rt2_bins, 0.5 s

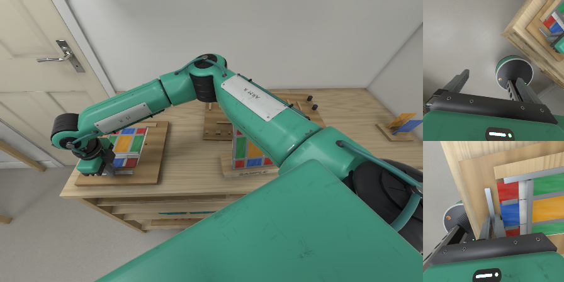R 519 149 36, 0 1 -100, 90 -44 0, 9. L 384 402 274, 0 0 -100, 0 -100 0, 110. Base. Head -28 52. Camera 121 -33 548, 54 -29 -79, -47 -88 0

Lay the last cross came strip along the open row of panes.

0 128 128 128 128 128 128 200 128 128 128 128 128 128 0 128 128 128 128 128
